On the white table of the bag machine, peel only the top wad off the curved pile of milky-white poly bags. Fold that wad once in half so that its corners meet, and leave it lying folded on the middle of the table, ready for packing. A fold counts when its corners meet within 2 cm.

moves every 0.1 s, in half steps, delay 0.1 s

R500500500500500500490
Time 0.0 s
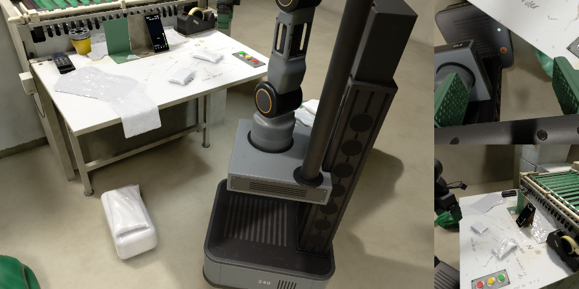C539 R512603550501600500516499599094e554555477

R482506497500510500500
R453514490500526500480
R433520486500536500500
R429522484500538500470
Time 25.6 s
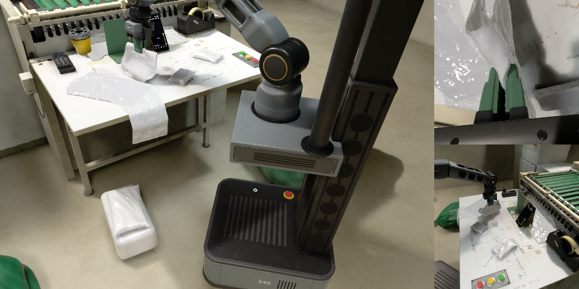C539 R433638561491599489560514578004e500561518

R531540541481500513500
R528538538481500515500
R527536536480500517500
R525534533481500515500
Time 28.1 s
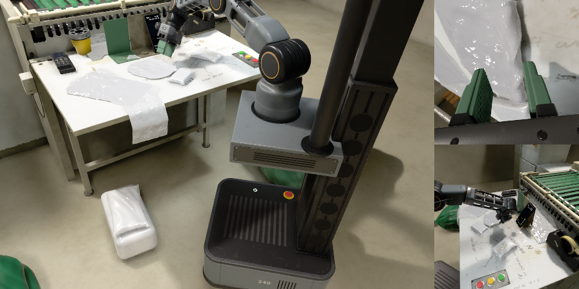C539 R451648585469586458553552568041e511578539

R505440476513492466500
R504440459513492466516
R503442444511494466500
R502446432511496466512
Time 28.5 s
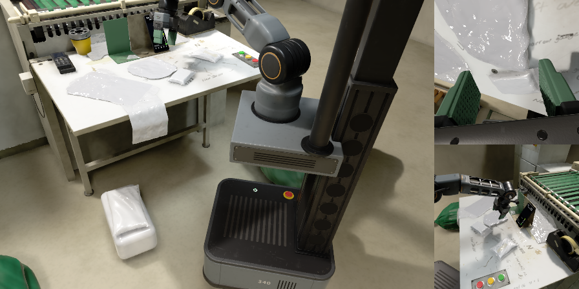C539 R453635581493594466559532574071e508571533

R503452421511496466500
R503454415510496468513
R502454413509496465500
R502464432506496473500
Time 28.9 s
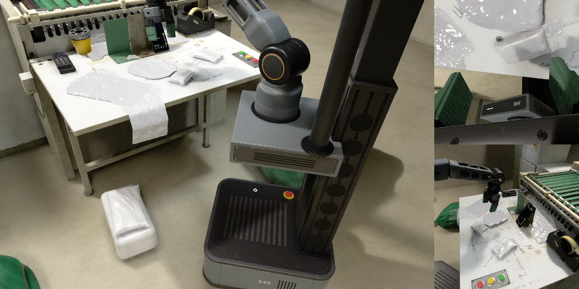C539 R453626567515595473562513577087e505560522

R502484467
R502496492499500496500
R500500500
R498502499500500500500
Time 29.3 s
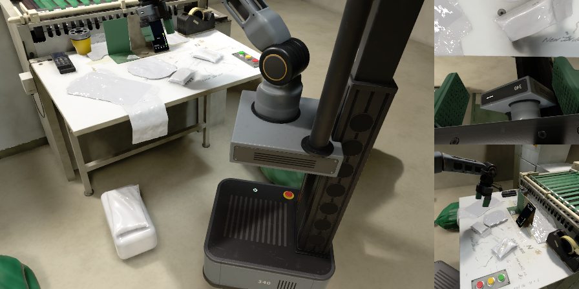C539 R454620556529593477562500579094e504556516

R491510501504506501491
R478524504510520503500
R467536506513530504483
R464538508515532505500
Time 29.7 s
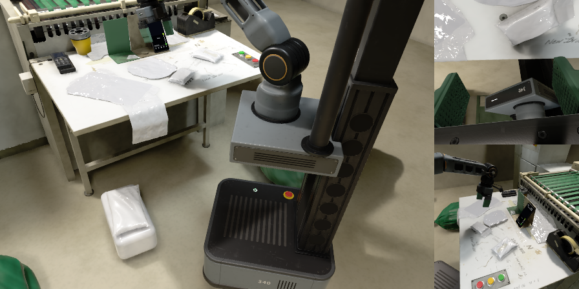C539 R451622556527594478567498575094e503557517

R464538508515532505480
R462538507515534507500
R462538507515534507489
R464538508515532505500
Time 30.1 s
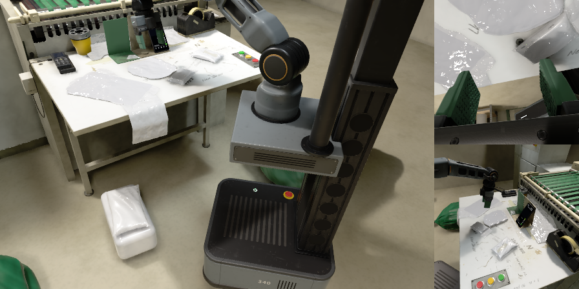C539 R445629558520596483581493558068e500562517

R466538508515532505491
R465538510515532505500
R466538508515532505491
R466538508517532505500
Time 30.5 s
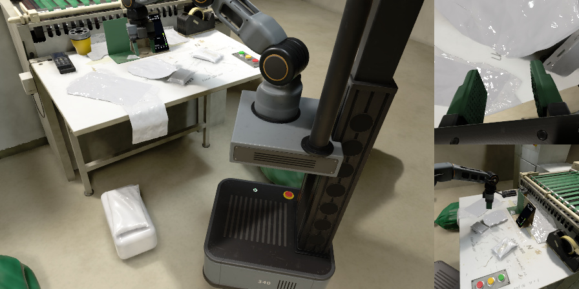C539 R436639560513599490594491533050e496567518

R470540508515530505494
R475542507513526504500
R482544505510518503500
R489542501
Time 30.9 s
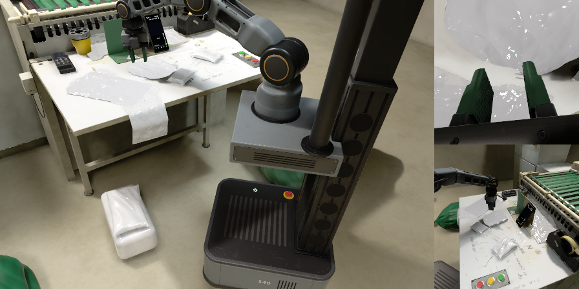C539 R429647562509600499599492510036e492573517

R496540501
R497538501
R500532500
R500526500
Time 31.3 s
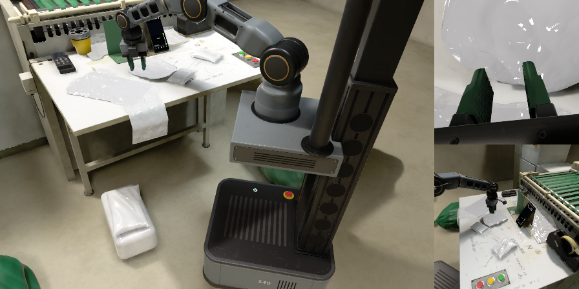C539 R428656562508600501599492507036e490578518

R500516500
hold
hold
R504504499498500499506
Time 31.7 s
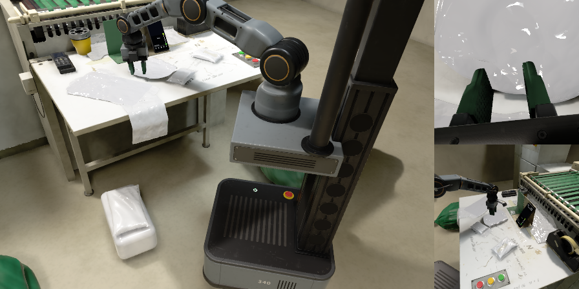C539 R428659562507600501599493507036e490580518

R506504500498500499513
R508504500
R508504500
R506504500
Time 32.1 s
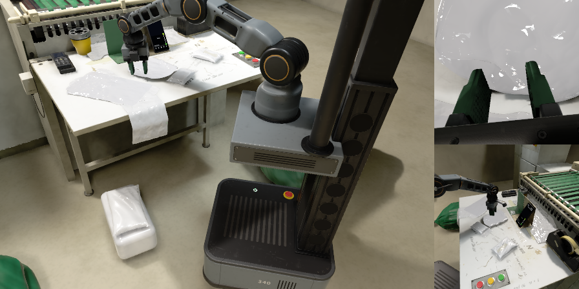C539 R429659562507600500600493507046e490579518

hold
hold
hold
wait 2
R503482499
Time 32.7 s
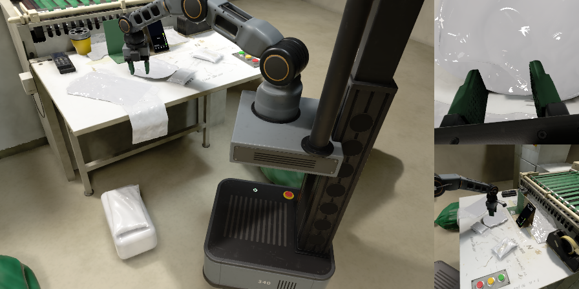C539 R429659562507600501600493507049e491578519

R507460498498498499505
R511448497496490499500
R518450495492482498512
R525452493487474496500
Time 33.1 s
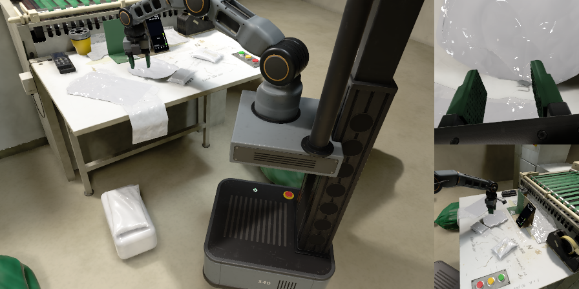C539 R431653562507600499599493510051e492573518

R530452492485470495507
R532456491485468495500
R532456491485466495507
R532454491485468493500
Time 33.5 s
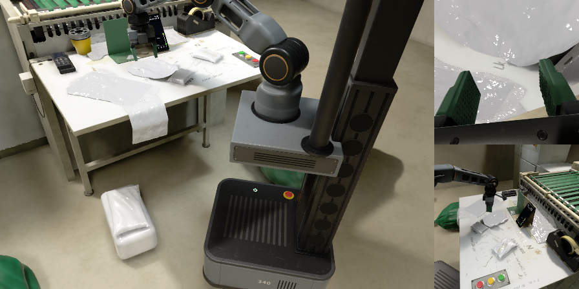C539 R438641560512599490593492535071e496567518

R532456491485468493506
R534456492485468495500
R533454494485468495507
R534454492485468495500
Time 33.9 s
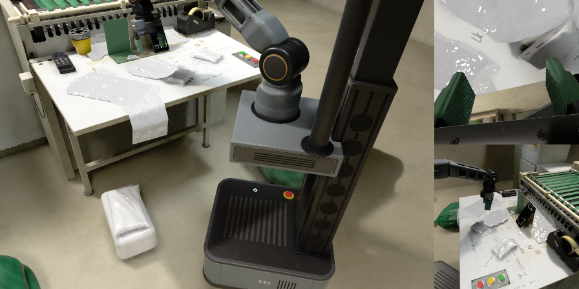C539 R445632558519597483582494557084e500562517

R532454491485468495506
R534456492485468495500
R531460493485470493500
R520474496491482495500
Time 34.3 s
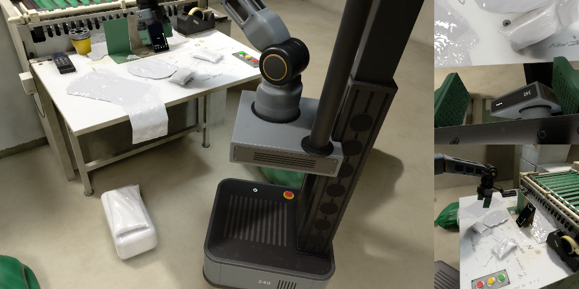C539 R452622556527594478566499575094e503557516

hold
hold
R499500502500500500500
R500500500
R496504501
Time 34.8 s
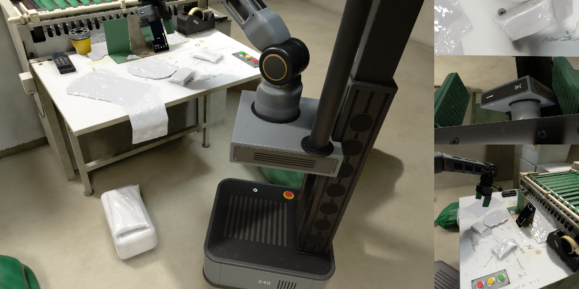C539 R454620556529593477561500579094e504556516

R477524506505502506500
R459546510509504511500
R450556512511506512500
R448556513511506512500
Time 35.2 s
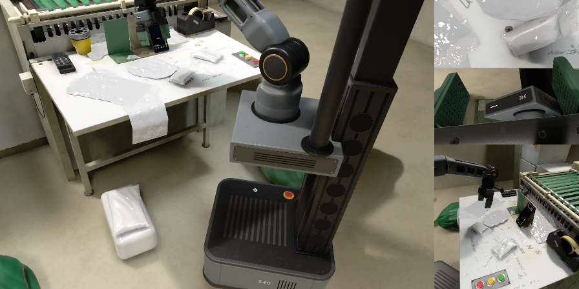C539 R448626557524595480563500578094e501559517

R446556512510506514500
R446556512512506514500
R446556512512506514500
R448556513512506514500
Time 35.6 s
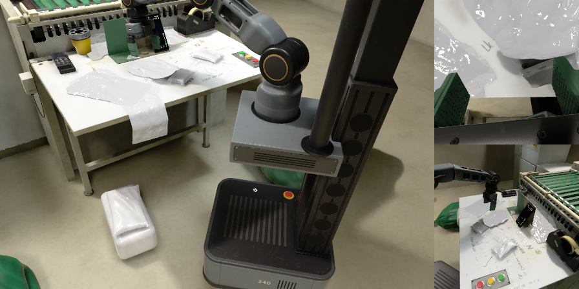C539 R436638560515598487566499575094e496568519

R448556513510506514500
R450552512511504512500
R469534507508502509500
hold
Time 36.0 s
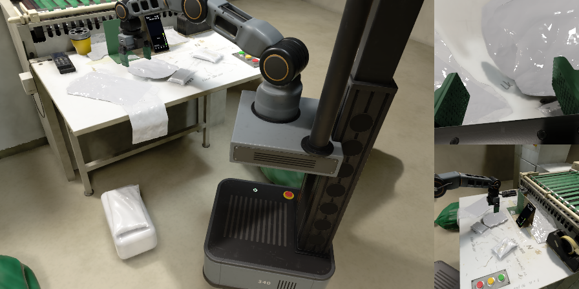C539 R426650563506600495569500573094e491579519

R498498499
hold
R500500500500504500496
R504500499500516500500
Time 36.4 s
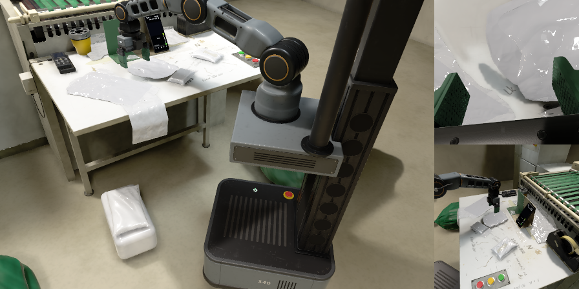C539 R425650563505600495569500572094e491580519

R508502496501528498492
R508502494503534499500
R506502495503536499496
R508502496503536499500
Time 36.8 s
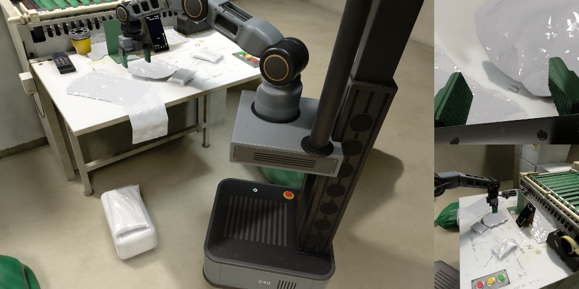C539 R427650562505600495583499556082e491577519

R508502496503534499496
R508502494503534499500
R508504494503534499496
R508502494503536499500
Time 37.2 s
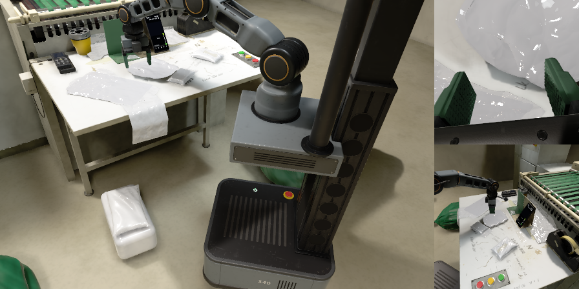C539 R428651561504600496594497533074e492574518

R508502494503536499496
R508502494503536499500
R508502494503534499496
R508504496503534499500
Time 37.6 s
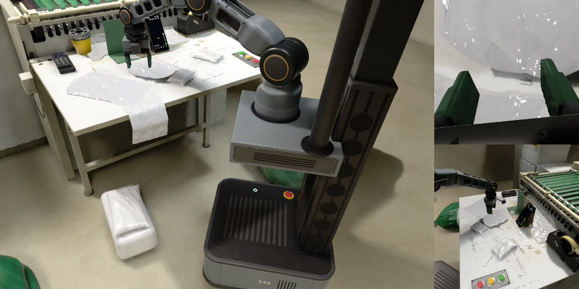C539 R430651560504600497600496506066e493572517

R508506496501534498500
R507508498501534498500
R505510497502536501500
R503516499503536499500
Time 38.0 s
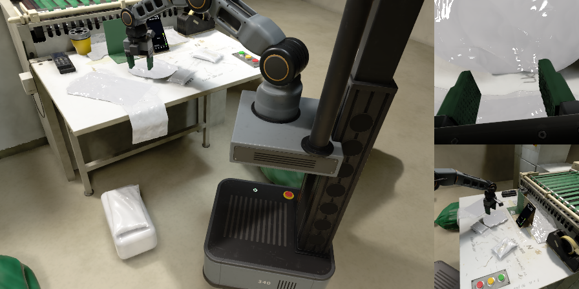C539 R432653559504600497598495480066e494570517

R501518498503534499497
R500520500503524499497
R500520500500516500497
R500520500500508500500
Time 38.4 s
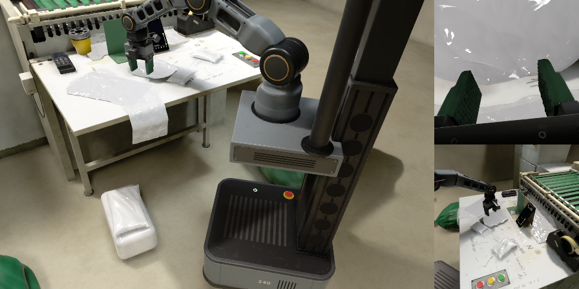C539 R432656559504600498592495461065e493571517

R500518500
hold
R500504500
hold
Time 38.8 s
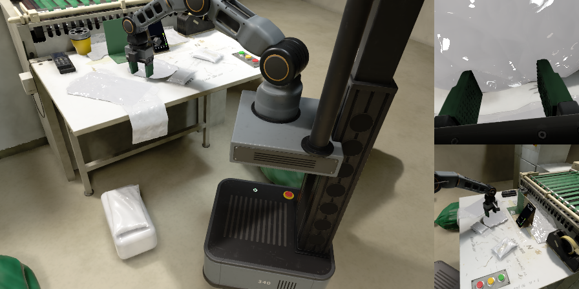C539 R432659559504600498590495457063e493573518

hold
R503504497500500500507
R508504496
hold
hold
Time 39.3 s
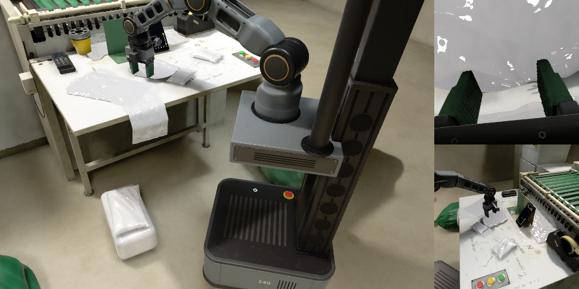C539 R432660559504600499590496457063e493572517

hold
hold
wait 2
R501484498
R498466493
